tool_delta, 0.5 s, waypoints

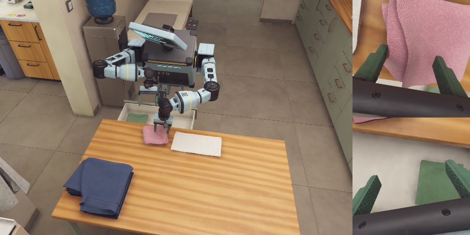R -193 1139 1314, -6 87 -49, -98 -16 -15, 98. L -94 1182 1111, -14 99 1, -99 -14 6, 70. Base. Camera 2033, 0 69 72, 100 0 0

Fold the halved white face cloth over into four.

R500500500 L504508450507501500500 B500500500
